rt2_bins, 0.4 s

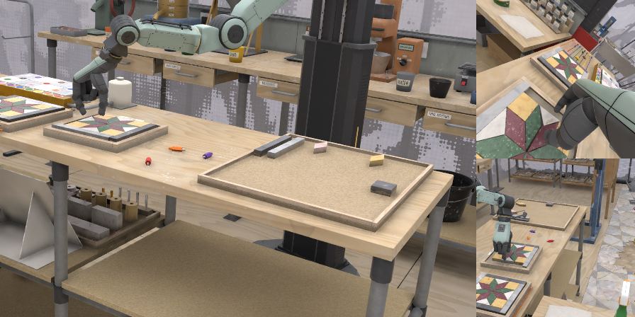R 762 -256 63, -4 12 -99, 36 -92 -13, 27, tips 19 24 149, 20 88 150, 7 52 89, -13 49 79. Base. Camera 1836 1289 535, -71 -63 -31, -68 73 8

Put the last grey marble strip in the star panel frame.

0 128 128 137 102 117 129 196 128 128 128 128 128 128 128 128 128 128 128 128 128 128 128
